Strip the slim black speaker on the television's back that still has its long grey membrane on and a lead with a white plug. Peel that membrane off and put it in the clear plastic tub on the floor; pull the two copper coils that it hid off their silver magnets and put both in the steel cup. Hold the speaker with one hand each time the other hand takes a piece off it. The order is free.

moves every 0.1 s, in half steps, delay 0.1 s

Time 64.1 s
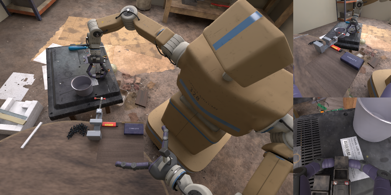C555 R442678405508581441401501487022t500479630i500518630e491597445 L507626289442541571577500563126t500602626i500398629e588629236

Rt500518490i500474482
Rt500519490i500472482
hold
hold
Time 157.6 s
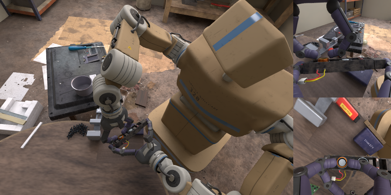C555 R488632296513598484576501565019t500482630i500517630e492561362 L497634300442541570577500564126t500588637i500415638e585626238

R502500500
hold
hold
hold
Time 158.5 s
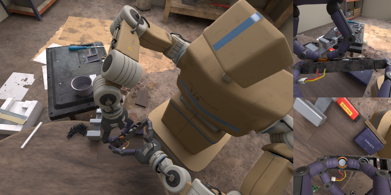C555 R488632296513598484576501565014t500485631i500516632e492562361 L497634300442541570577500564126t500588637i500415638e585626238

Ri500495497
Rt500503499
hold
hold
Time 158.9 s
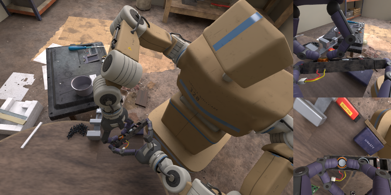C555 R488632296513598484576500565015t500484630i500515630e492562361 L497634300442541570577500564126t500588637i500415638e585626238

R501494504
R499490506
R493482513
R485474521
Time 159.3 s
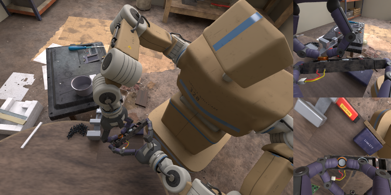C555 R488631296513598484576500565014t500484630i500515630e492561362 L497634300442541571577500564126t500588637i500415638e585626238

R473470543498502501500
R464470566496502501500e476484568
R458480585492502498500e467492589
R451490593492502498500
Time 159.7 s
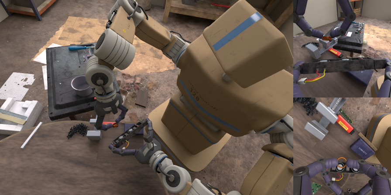C555 R481625307512597481576503564014t500484630i500515630e489558371 L497633300442541571577500564126t500588637i500415638e585626238

R445500592494500501500
R440506589495500505500
R437514578498498508500
R432520570500498508500
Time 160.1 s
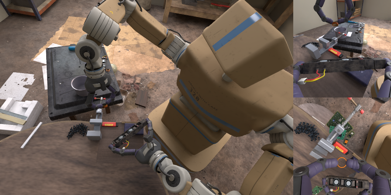C555 R469626326511596475577508564014t500484630i500515630e483560393 L497634300442541570577500564126t500588637i500415638e585626238

R429524567500498508500
R427526567502496511500
R428528569502496511500
R432530570502498511500e494514525
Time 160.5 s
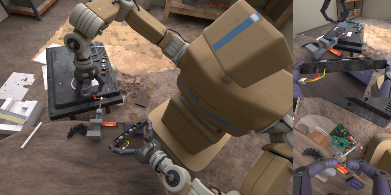C555 R453632342506597476574512566014t500484630i500515630e481564403 L497634300442541570577500564126t500588637i500415638e585626238

R437534574504500509500
R441536575504500507500
R445540575505500505500
R449542578507500504500
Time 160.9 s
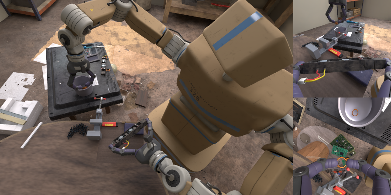C555 R439641358501597478573514567014t500484630i500515630e480568410 L497634300442541570577500564126t500588637i500415638e585626238

R453542579507502504500e486534505
R455544578507502504500
R464546566
R474546549506500501500
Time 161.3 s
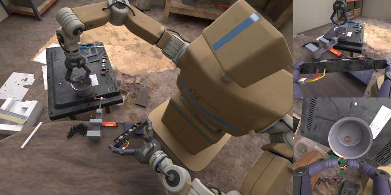C555 R429651375500598482573512567014t500484630i500515630e478574413 L497634300442541570577500564126t500588637i500415638e585626238

R487546528
R496538509
R502520500500502502500
hold
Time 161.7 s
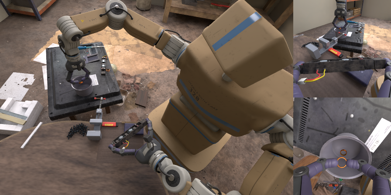C555 R426661380500599484573511567014t500484630i500515630e476579413 L497634300442541570577500564126t500588637i500415638e585626238

hold
hold
hold
Rt500503498i500497499
R505494497
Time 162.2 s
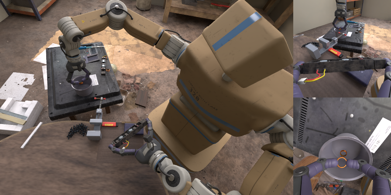C555 R426661380499599484574511567014t500484630i500515630e476580414 L497634300442541570577500564126t500588637i500415638e585626238

hold
hold
hold
Rt500501499i500498499
Rt500500501i500499500
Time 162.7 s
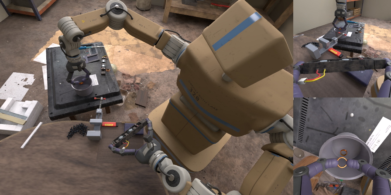C555 R426661380499599484574511567014t500484630i500515631e476580414 L497634300442541570577500564126t500588637i500415638e585626238

Rt500498500i500502500
Rt500496500i500504500
Ri500505500
Ri500503500
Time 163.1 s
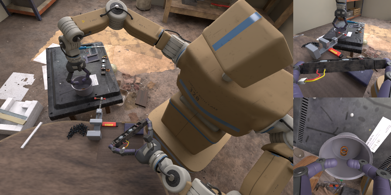C555 R426661380499599484574511567019t500482630i500517631e476580414 L497634300442541570577500564126t500588637i500415638e585626238

hold
hold
hold
hold
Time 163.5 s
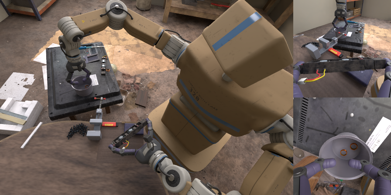C555 R426661380499599484574511567022t500480630i500519631e476580414 L497634300442541570577500564126t500588637i500415638e585626238

hold
hold
R502492500e496506493 L502492500
R502478500500500502500e496502493 L502478500e498486510
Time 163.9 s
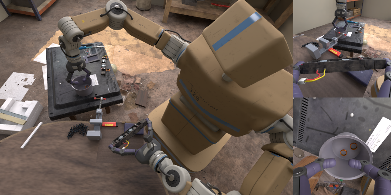C555 R426661380499599484574511567023t500480630i500519631e476580414 L497634300442541570577500564126t500588637i500415638e585626238

R502462500e498488489 L504462501500500502500e498474516
R502450500e500474484 L504450501e498460518
R502442499e501466480 L502442500e496452518
R504444499e501466480 L502444500e496450518
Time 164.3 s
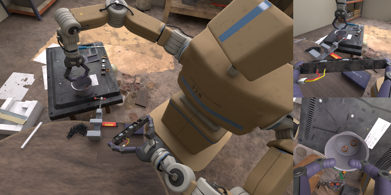C555 R426652380498599483574512567023t500480630i500519631e476577414 L497625301442540570577501564126t500588637i500415638e585621240

R504452501500500500500e500466482 L502454499e501454515
R502456500e501466480 L504456501e501454515
R502454500e501466478 L502454500e501454515
R504456501e501466478 L502456500e501454515
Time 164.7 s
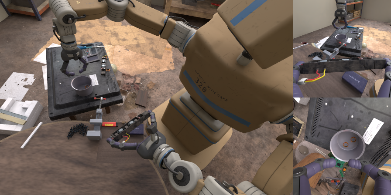C555 R426642380499599483574512567023t500480630i500519631e477569411 L497615301442540570577501564126t500588637i500415638e585611243

R504456499e502466476 L502458500e501454515
R504460499e502468474 L502460500e501456515
R504470501502500500500e502472474 L502470500e503460515
R506486501e500486475 L502486499e501476513
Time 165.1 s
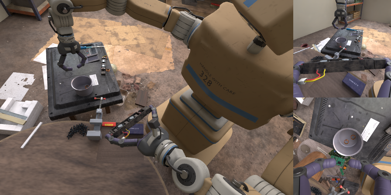C555 R426634380499599483574512567023t500480630i500519631e478561408 L497606301442540570577501564126t500588637i500415638e585601246

L504496499500500498500e498492508
R504498501500500500500
L502494500
R504492499
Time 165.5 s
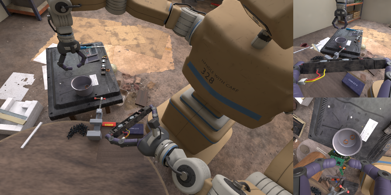C555 R426634380499599484574511567023t500480630i500519631e478559407 L497606300442541571577499564126t500588637i500415638e586599248

hold
hold
hold
hold
